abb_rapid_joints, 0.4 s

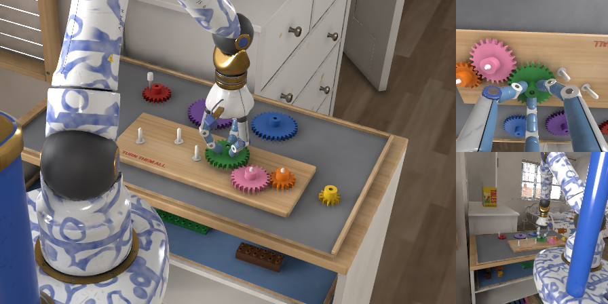R joints -23 35 -37 116 33 39 -97, 483 -55 61, 1 -1 -100, 47 88 -1, 18, tips 0 -17 146, 16 7 146, -14 8 146. Torso joints 506. Base. Camera -632 -518 963, 74 30 -61, 42 -91 5
MoveAbsJ [-23.0,35.1,-37.1,115.6,33.1,38.6,-97.1], vmax, fine, tool0;
g_MoveTo 17.9;
Set_thumb [0.0,-16.8,145.8];
Set_index [15.8,7.5,145.8];
Set_middle [-14.5,7.8,146.1];
Set_torso [506.3];
Set_base [0.0,0.0,0.0];

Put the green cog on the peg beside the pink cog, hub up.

MoveAbsJ [-22.1,36.1,-36.0,115.8,33.9,37.4,-97.8], vmax, fine, tool0;
g_MoveTo 2.8;
Set_thumb [1.0,-5.8,140.8];
Set_index [5.4,-0.3,140.4];
Set_middle [-3.1,-0.6,139.8];
